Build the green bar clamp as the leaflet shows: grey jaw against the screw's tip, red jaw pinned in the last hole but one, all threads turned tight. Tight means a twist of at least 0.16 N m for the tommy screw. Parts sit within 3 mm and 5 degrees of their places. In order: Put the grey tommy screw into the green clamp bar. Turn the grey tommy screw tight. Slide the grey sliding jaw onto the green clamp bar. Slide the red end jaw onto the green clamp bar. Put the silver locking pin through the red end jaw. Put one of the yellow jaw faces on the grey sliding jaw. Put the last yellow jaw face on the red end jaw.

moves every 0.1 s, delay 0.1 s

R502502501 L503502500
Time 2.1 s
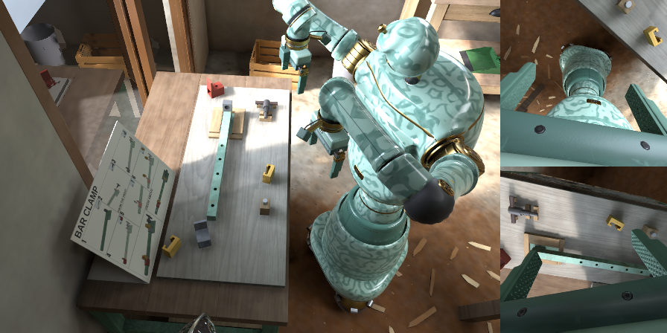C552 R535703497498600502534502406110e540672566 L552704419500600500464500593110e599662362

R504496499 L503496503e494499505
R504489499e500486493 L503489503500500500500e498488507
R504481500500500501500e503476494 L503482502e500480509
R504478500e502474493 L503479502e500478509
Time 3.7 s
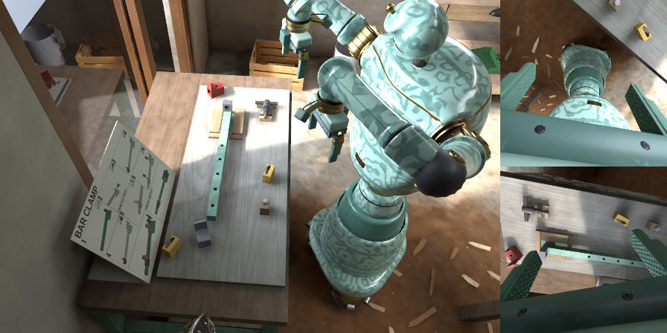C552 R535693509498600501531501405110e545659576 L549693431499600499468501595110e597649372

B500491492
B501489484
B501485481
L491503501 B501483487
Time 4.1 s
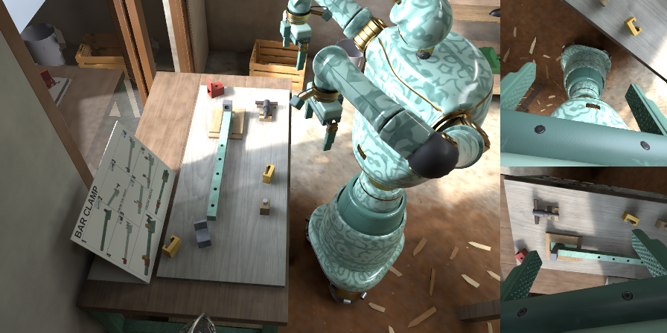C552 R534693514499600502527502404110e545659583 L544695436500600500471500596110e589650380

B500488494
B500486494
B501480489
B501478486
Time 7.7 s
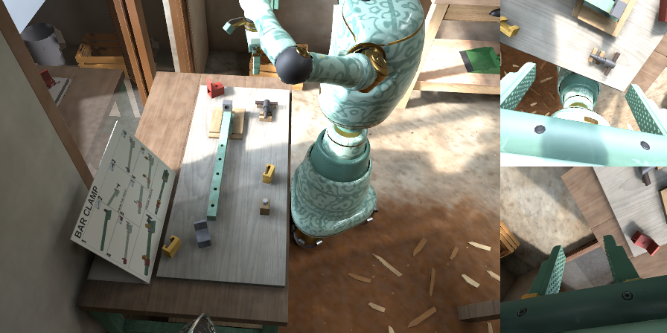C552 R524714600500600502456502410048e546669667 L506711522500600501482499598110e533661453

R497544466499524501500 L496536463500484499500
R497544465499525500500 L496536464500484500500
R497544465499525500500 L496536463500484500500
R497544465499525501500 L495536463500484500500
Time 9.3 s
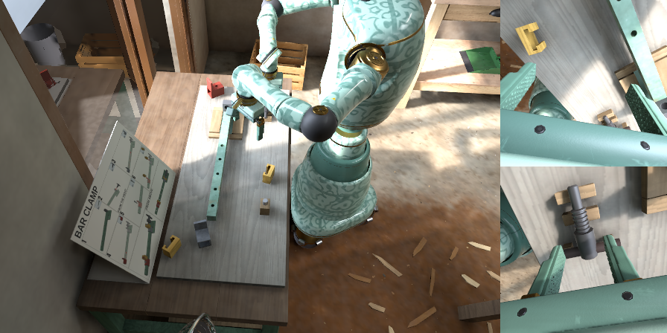C552 R520776553499600501400499507048e526715624 L501746486501600500434500575110e548683430

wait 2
R500502500
R500505500
R500511500
R500515501
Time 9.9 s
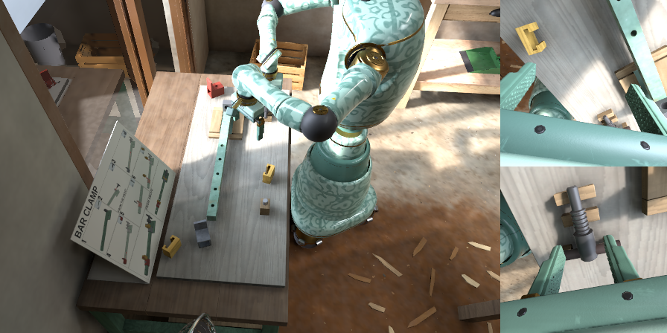C552 R520777553499600501400499507048e526717624 L501746486501600500434500575110e548683430

R500517500
R500516500
R500512500
R500507500
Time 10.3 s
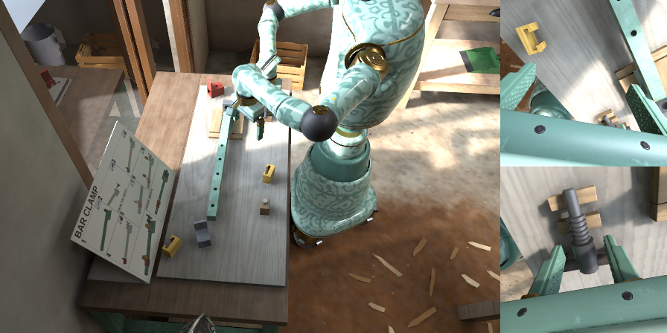C552 R519785553499600501400499506048e527720623 L501746486501600500434500575110e548683430

R500503500
hold
hold
R500499500500500500460
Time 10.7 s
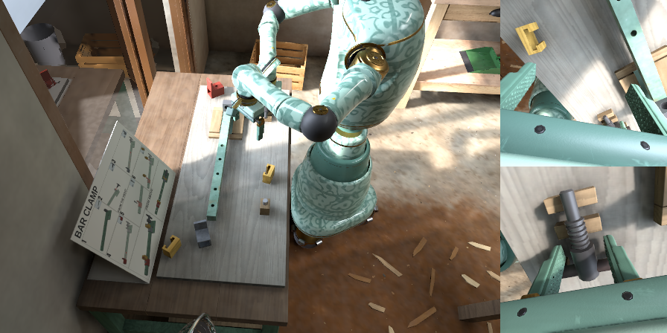C552 R519786553499600501400499506048e527721623 L501746486501600500434500575110e548683430

R500499500500500500460
R500499500500500500460
R501500500500500500490
R501500500500500500490
R501500500499500500490
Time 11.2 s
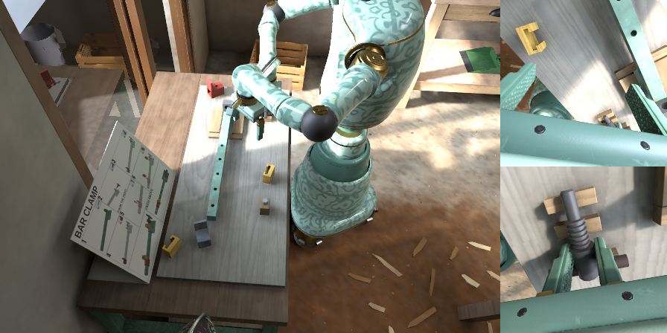C552 R519786553499600501400499506026e527721623 L501746486501600500434500575110e548683430

hold
R501500501500500500500
hold
R500500500
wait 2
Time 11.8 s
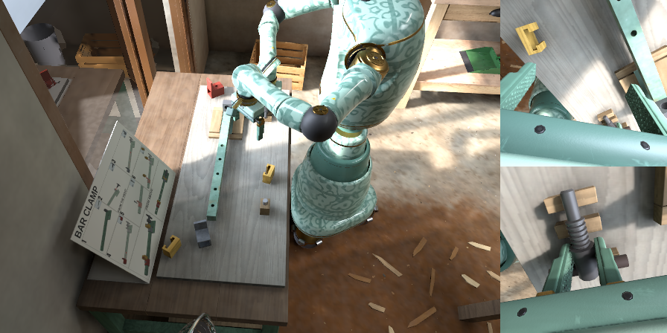C552 R519786553499600501400499506026e527721623 L501746486501600500434500575110e548683430

R500492500e500499502 L499500499
R499483501e498494503 L498501498
R491474503500500503500
R480468505501500506500 L500500500500500501500
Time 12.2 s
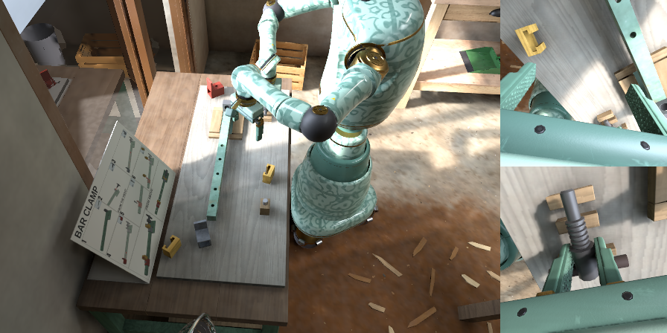C552 R516778554496600500400496506026e526718624 L501747486500600500434500575110e548683430

R469466508501500508500
R461467510501500510500
R458468511501500511500 L501499500
R458468511501500511500
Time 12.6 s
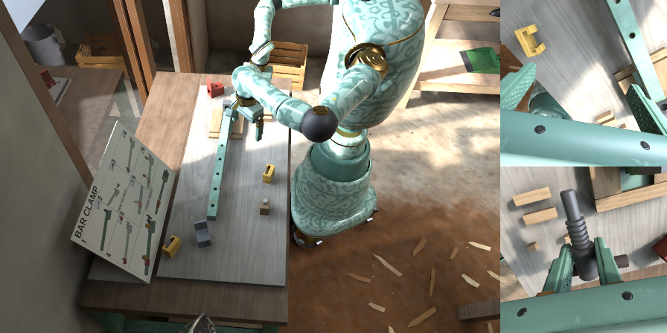C552 R499764558482598502402482506026e524706627 L501747486500600500434500575110e548683430

R460469511501500511500
R461472510501500511500e499485504
R468482508501500509500e500493503
R477494506500500507500e500497502
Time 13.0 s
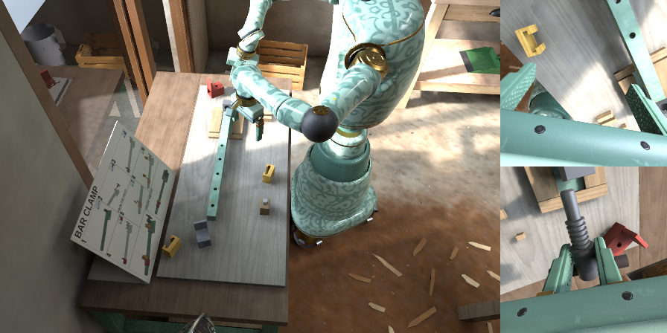C552 R484755562468595503405468506026e523699628 L501747486500600500434499575110e548683430

R487507504500500505500e500500501
R494517502e500503499
R499523500e501509498
R501525500e501514498
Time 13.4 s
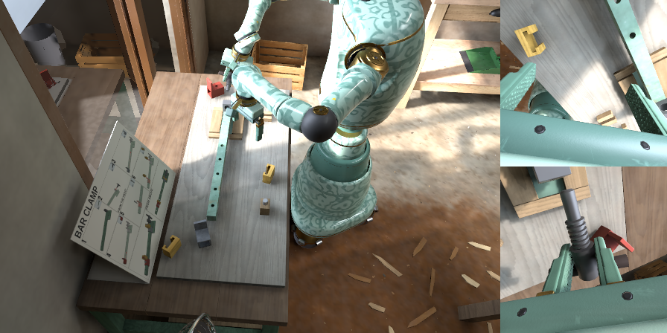C552 R481761562465594503406465506026e523701628 L501747486500600500434499575110e548683430

R501526500e502515498
R501525499e501511496
R501517497e500504494
R501508495e499501494
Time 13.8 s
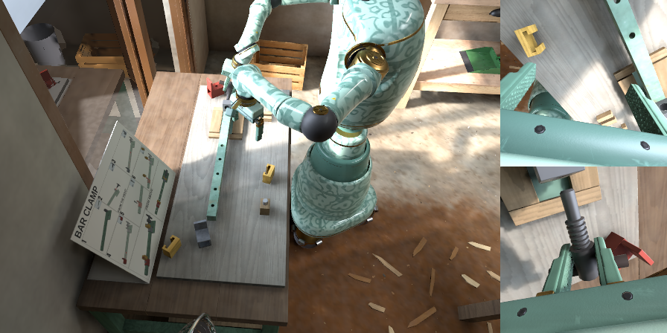C552 R481772562465594503406465506026e524706626 L501747486500600500434500575110e548683430

R500501496e499498496
hold
hold
hold
hold
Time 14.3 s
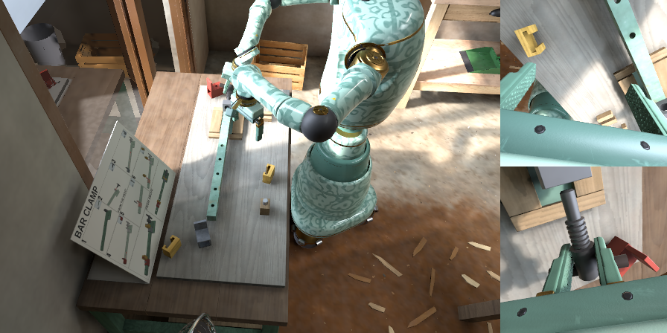C552 R481772561465594503406465506026e523705625 L501747486500600500434500575110e548683430

hold
R501498500 L501499500
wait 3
R501498495501501500500
R501498490
R500498486501500501500
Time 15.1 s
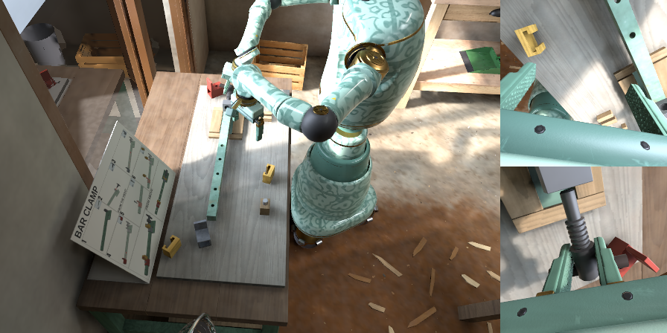C552 R481772558465594504406465506026e523705623 L501747486500600500434500575110e548683430

R500498485
R500499487
R500499489500500499500
R500499492500500497500
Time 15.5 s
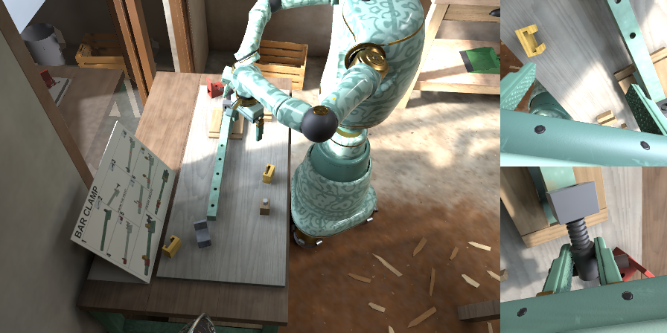C552 R481772553466594504406466506026e523705617 L501747486500600500434500575110e548683430

R501498494499500494500
R503499496499500489500
R503499498499500486500
R503499498499500484500
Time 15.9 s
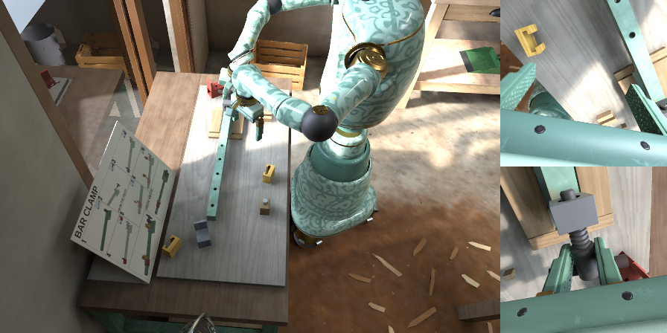C552 R481772552483599504402483506026e523705613 L501747486500600500434500575110e548683430

R503499498498500484500
R503499497498500485500
R503498497498500486500
R502498497499500490500
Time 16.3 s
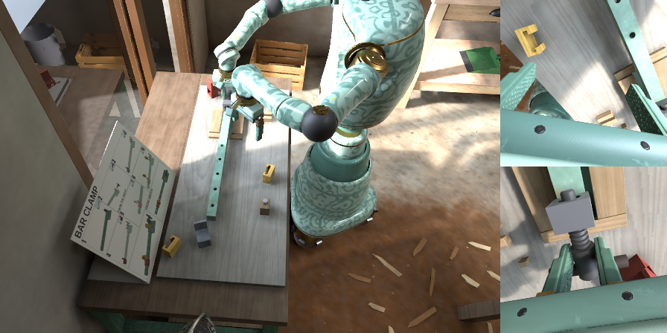C552 R482773552506600502400505507026e523705607 L501747486500600500434500575110e548683430

R502498497499500494500
R502498497499500497500
hold
hold
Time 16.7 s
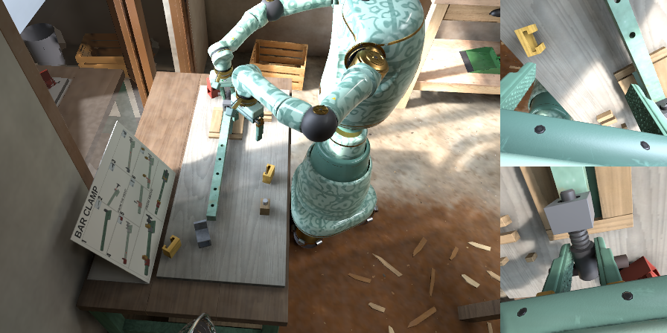C552 R482772552509600502401509507026e524705604 L501747486500600500434500575110e548683430

R501499499500500500522
R501500500
hold
R501499502
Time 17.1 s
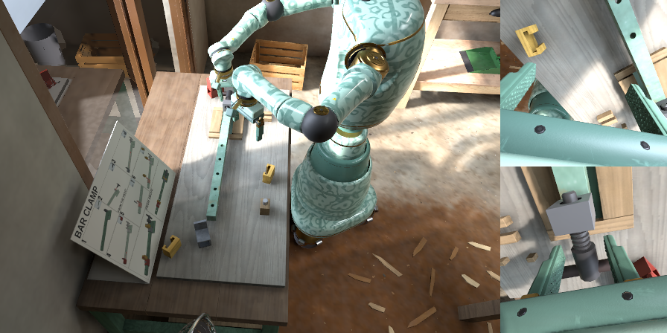C552 R482772552509600502401509507048e524705604 L501747485500600501434499575110e548683430

R500493502
R499486501
R498477499499503499500
R497472499497508498540
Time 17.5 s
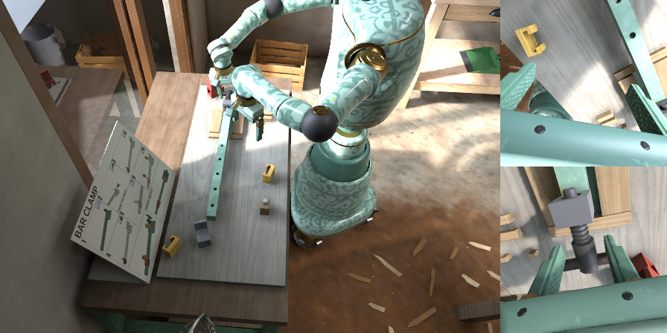C552 R481765552510599500401510510053e523702605 L501747486500600500434499575110e548683430

R497474498494515495540
R498479496492522492540
R497482496490526492521
R496482496489528492500
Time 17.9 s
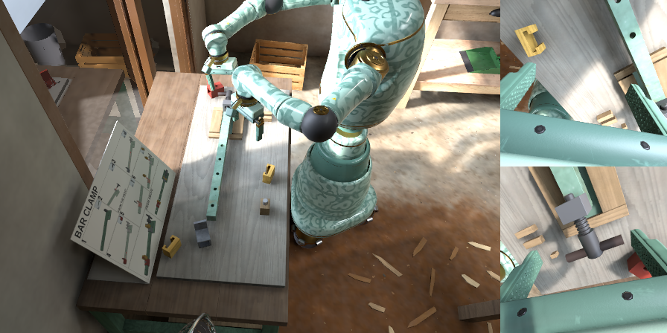C552 R480757550517598486409521536110e522699609 L501747486500600500434499575110e548683430

R496483496489528491500
R496485496489527491500
R496487495489527491500e502516519
R495489495489528491500e504519519
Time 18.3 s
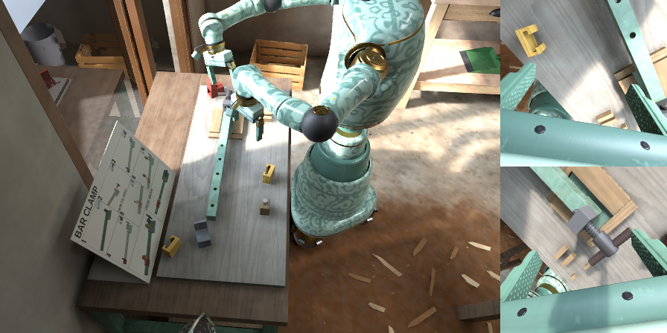C552 R478750548518590459439542567110e522704616 L501747486500600500434499575110e548683430

R494492496489528491500e505521519
R494494497489528491500
R494496497489528491500
R493496497489527492500
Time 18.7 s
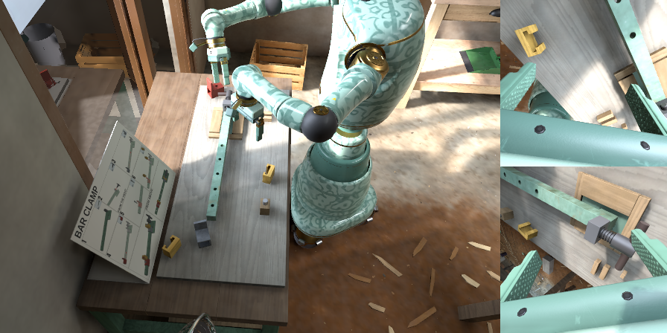C552 R475748546509581442472558577110e525713624 L501747486500600500434499575110e548683430

R494499497490524492500
R495503498492521493500
R496509499494515495500
R497514499496509498500
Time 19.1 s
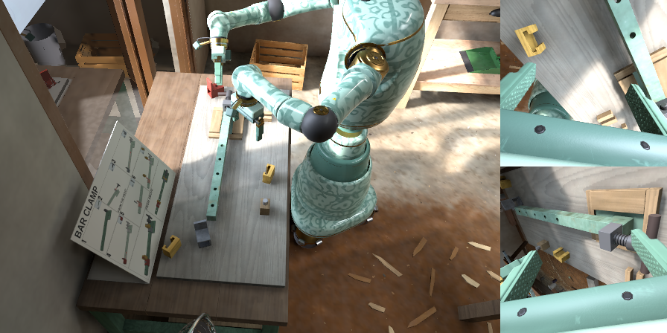C552 R473750545497573432501568573110e529722629 L501747486500600501434499575110e548683430

R499517499
R501518500500501500500
R501515500
R500509500
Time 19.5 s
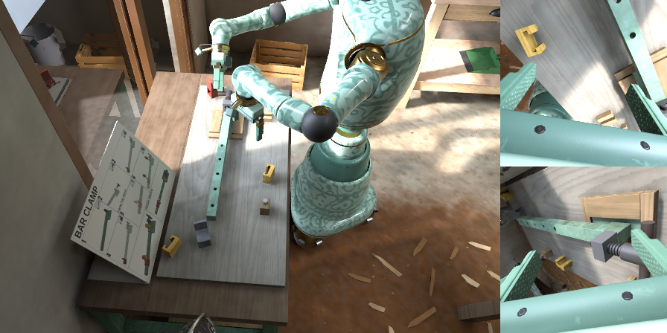C552 R473757545495572431504569572110e531726629 L501747486500600500434499575110e548683430

R500504500
R501502500
hold
hold
